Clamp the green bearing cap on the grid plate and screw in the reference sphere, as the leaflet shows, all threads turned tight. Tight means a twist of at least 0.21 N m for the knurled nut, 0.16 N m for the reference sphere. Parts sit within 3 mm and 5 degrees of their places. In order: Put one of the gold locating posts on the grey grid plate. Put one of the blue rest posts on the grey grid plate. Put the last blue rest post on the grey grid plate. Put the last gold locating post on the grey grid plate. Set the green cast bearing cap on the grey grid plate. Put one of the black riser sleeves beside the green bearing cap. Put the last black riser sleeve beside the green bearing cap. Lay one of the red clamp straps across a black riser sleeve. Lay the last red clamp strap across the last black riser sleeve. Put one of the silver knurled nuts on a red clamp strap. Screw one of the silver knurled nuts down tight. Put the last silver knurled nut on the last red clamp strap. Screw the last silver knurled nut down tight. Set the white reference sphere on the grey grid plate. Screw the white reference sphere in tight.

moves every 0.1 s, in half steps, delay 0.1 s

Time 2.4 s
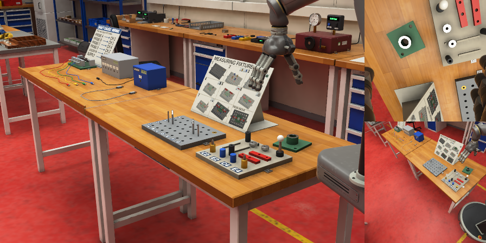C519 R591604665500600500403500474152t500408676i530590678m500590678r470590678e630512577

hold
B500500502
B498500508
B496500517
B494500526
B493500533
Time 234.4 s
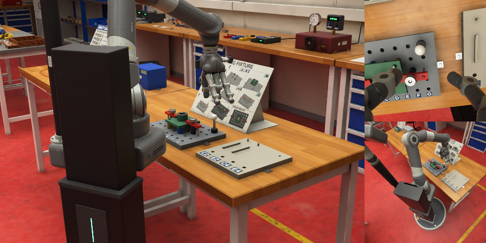C519 R528621689501600501536500407069t500453676i530620661m500545678r470621660e452512637

R451478437i500505496r500505496
R464494452
R475500468r500503497
R486500483i500502498
hold
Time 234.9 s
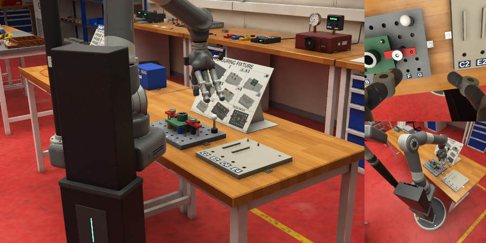C519 R519618678501600501536500407069t500453676i530623659m500545678r470625657e454505616

hold
hold
Ri500503497
hold
hold
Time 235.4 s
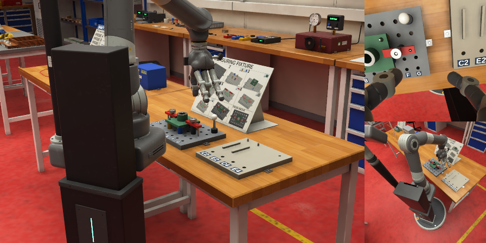C519 R519618678501600500536500407069t500453676i530623659m500545678r470625656e454505616

hold
hold
hold
hold
hold
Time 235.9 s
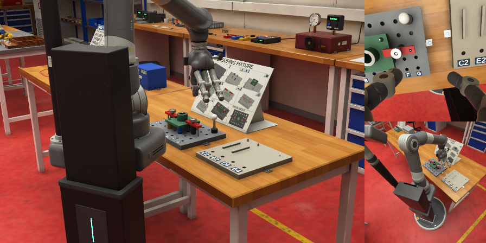C519 R519618678501600500536500407069t500453676i530622659m500545678r470625656e454505617

done
